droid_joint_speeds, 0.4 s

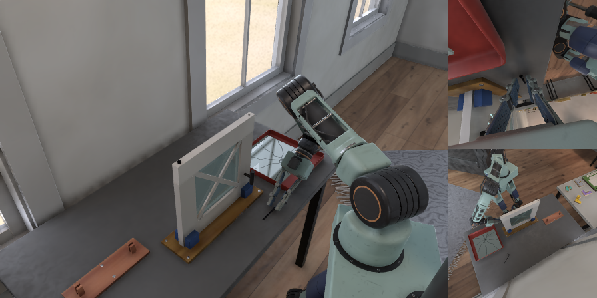R joints 48 81 -36 81 64 90 -1, 272 -315 26, 29 70 -65, -93 38 -1, 20. Torso joints 383. Base. Camera 191 581 934, 23 -76 -61, -95 -31 2

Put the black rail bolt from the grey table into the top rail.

[0.01, 0.03, 0.02, -0.03, 0.00, -0.01, 0.01, 0.85, 0.000, 0.000, 0.000, 0.000]
